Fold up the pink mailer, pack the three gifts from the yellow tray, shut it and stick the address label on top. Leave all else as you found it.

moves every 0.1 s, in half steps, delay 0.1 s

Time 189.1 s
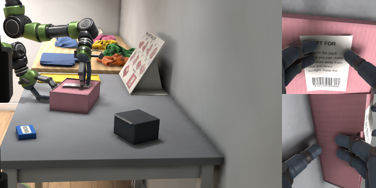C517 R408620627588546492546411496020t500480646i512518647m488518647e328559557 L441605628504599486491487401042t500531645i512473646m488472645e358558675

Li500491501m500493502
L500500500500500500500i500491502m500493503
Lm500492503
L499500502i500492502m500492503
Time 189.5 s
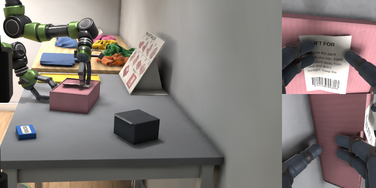C517 R408620627588546492546411496020t500480646i512518647m488518647e328559557 L441605627504599486491487401045t500532645i512469646m488471646e358558675

Lm500493502
Li500496501
Li500497501
Li500498500
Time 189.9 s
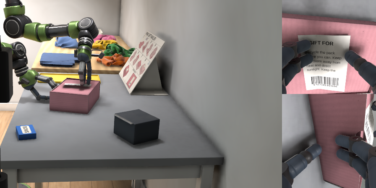C517 R408620627588546492546411496020t500480646i512518647m488518647e328559557 L441605627504599486492487401048t500532645i512465647m488469647e358558675

R499498502 L498506503i500499500
R496494502 L500512507496502502500i500499500m500494500
R496492502500498503500 L500516510495502504500i500501500
R496494502 L500518510
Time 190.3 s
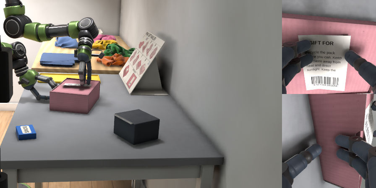C517 R408620627588546492546411496020t500480646i512518647m488518647e328559557 L441605628503599486491486401047t500532645i512467647m488470647e358558675

L498516506m500492501
R500500500500500500500
Li500498502m500490502
Lm500489502
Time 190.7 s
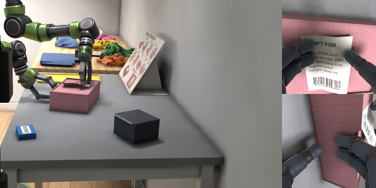C517 R407619628588547492547412496020t500480646i512518647m488518647e327559557 L442605629503599485491485401045t500532645i512469646m488472646e358558675

hold
L498516503504500501500m500488502
L498518503513500499500m500487502
L499520502523500499500i500497503
